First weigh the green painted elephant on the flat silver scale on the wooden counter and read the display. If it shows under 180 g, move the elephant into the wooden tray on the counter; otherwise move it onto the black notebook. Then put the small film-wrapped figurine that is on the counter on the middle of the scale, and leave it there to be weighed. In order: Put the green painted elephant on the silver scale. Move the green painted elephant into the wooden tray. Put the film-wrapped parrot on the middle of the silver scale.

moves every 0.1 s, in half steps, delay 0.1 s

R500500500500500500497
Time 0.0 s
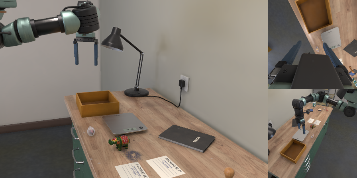C516 R446556547500600500599500487080e460502473

R503502494
R507506487
R518514472500504500500
R528522454500508500500
R537530440500514500500
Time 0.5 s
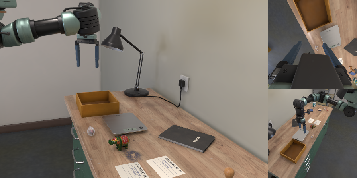C516 R448559542500600500599500485077e461503469

R544536428500524500500e512516422
R547540422500530500500e508518415
R549540421500530500500e502518415
R549540421499530501500e496516418
R549540421499532501500
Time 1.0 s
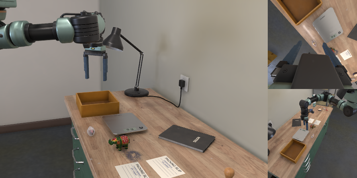C516 R461569521500600501592500462077e464509448

R547540419500532500500
R549542421499532499500
R547544422497532500500
R547544422500532500500e479518440
R547546422500532500500
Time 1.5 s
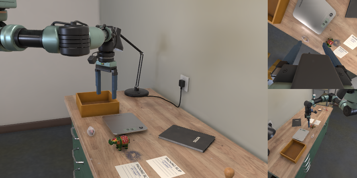C516 R474581499500600500576500435077e460515427

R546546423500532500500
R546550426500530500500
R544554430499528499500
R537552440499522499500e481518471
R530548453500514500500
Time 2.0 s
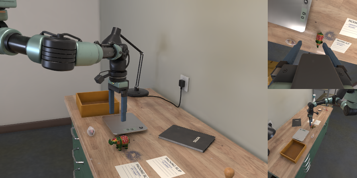C516 R487595479500600500554500416077e453522413

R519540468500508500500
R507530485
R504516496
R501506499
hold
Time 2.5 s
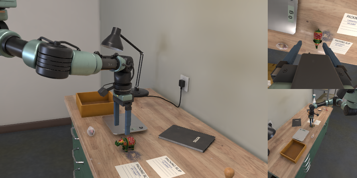C516 R491603473500600500550501413077e450526410

hold
R501500501500500500497
R509500497
R517500495
R531502489
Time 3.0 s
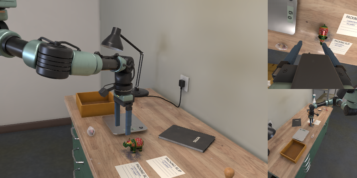C516 R492603472500600500550500413074e451526410

R546508484
R550520483
R546532484
R529544489e508514517
R509552497
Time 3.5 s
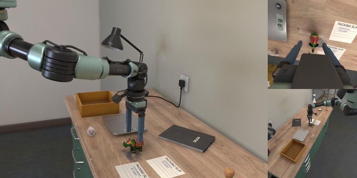C516 R503609468500600500550501413074e453529414

R501546499
R500536500
R500524500
R500514500
hold
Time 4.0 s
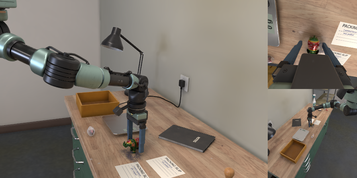C516 R504619468500600500550500413074e453534417

hold
R500500500500500500460
R500500500500500500460
R500500500500500500460
R500500500500500500460
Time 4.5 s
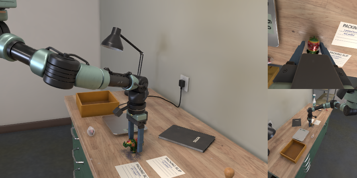C516 R504619468500600500550500413047e453534417

R499500501500500500460
hold
R500498500
R500492500
R500480500
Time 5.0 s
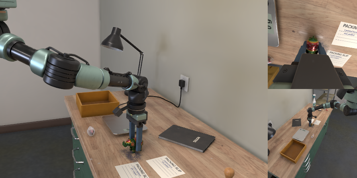C516 R504619468500600500550500413037e453534417

R500464500
R500452500
R501456499
R500468500
R500484500
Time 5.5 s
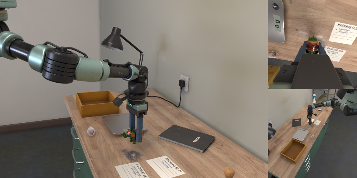C516 R504609468500600500550500413037e453530415

hold
R500498500
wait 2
R498492507e506490506
R497484520e510484510
R490482545
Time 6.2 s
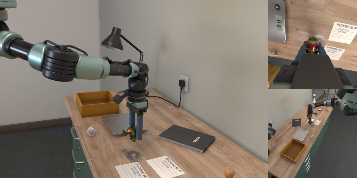C516 R504607469500600500550500413037e453528415

R484484567
R481486587
R478492598
R476496603e526502574
R478498604e522498576
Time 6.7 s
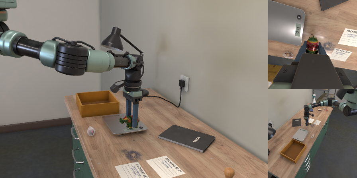C516 R499604488500600500550500414037e459528426

R478500604e519500581
R478504601e515502585
R481508593e508508581
R482514583e502510575
R484522567
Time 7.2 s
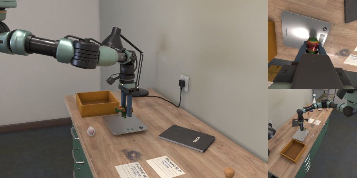C516 R493605517500600500550500413037e463528449

R487530551
R494534531
R498532513
R500524503
R500514500
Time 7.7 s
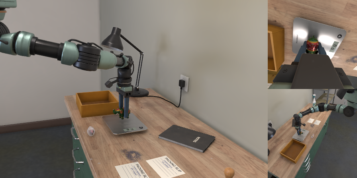C516 R491613529500600500550500413037e462533461

R500506500
hold
hold
R500498500500500500535
hold
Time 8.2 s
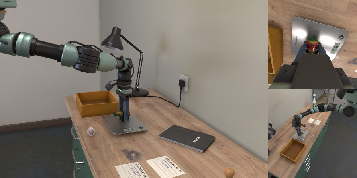C516 R491615529500600500550500413037e461534461

hold
hold
hold
hold
hold
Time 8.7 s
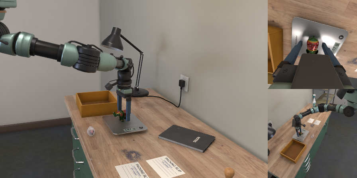C516 R491615529500600500550500413072e461534461

R500490500
R500478500
R500460500
R500448500
R500454500
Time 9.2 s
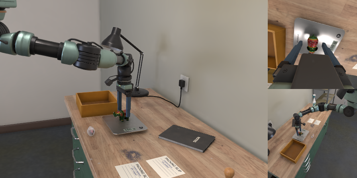C516 R490608529500600501550500413072e462532460

R500470497
R500486500
Re501492504
hold
hold
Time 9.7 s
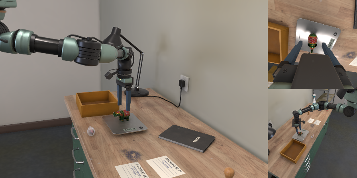C516 R490602529500600500550500413072e463528459

R501510499500500497503
R503520500502500496500
R504532502506498489500
R504540504509498483500
R503538503510498485500
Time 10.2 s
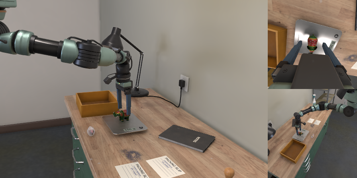C516 R491608529506600503551500414075e462530458

R503532503509498486500
R503524503506498492500
R500516500503500497500e500502497
hold
hold
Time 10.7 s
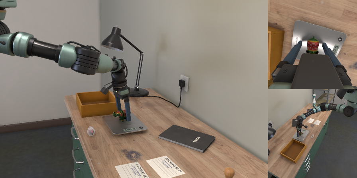C516 R492615530514599509551500414075e462534454

R500500500
R501500501500500500460
R500500500500500500460
R500500500500500500460
R500500500500500500460
R500500500500500500461
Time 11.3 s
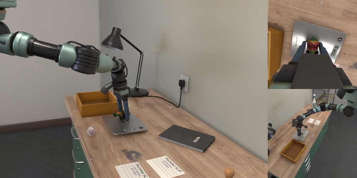C516 R492615530514599509551500414047e462534454

hold
R500496500
R500488500
R500472500
R500456500
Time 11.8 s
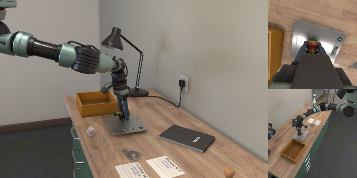C516 R492614530515599509551500414037e462533454

R500452500
R500460500
R500476500
R500490500
hold
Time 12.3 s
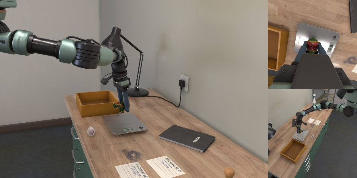C516 R492604530515599509551500414037e463529452

hold
R496490504
R490480512
R479470528500498500500e502480517
R466464543e502476531
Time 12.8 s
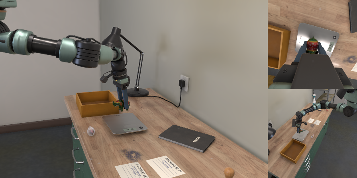C516 R491601531514599509551500414037e463528453

R452466560500498500500e499484548
R440474573500496500500e494490564
R437484579499494499500e490492573
R437492582e484496576
R436500580501496501500e480500574
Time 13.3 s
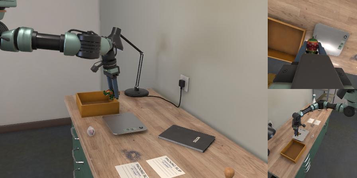C516 R477594548515599509554500416037e462524468

R437508579501496501500
R439522575501496499500
R444536569501496499500
R458550554500496500500
R469560537
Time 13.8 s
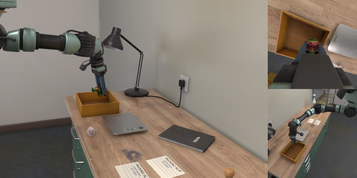C516 R461597568514598510557500418037e454527488

R481562524501498499500
R490556512e483524517
R496546504501498501500e490516507
R499534501
R500524500500500500500
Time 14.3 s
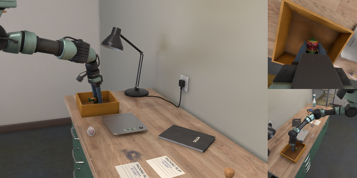C516 R455613576514598510559500419037e447534496

R500512500
hold
R500502500
hold
hold
R500502500500500500535
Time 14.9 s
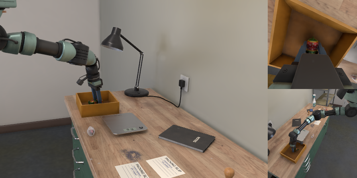C516 R455618576514598510559500419037e446536496

hold
hold
hold
hold
hold
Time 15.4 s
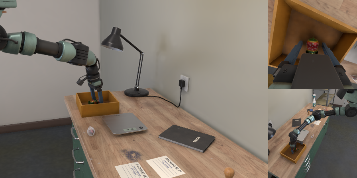C516 R455618576514599510559500419072e446536496

R500494500
R500484500
R501464499
R502442496
R502428482500496500500
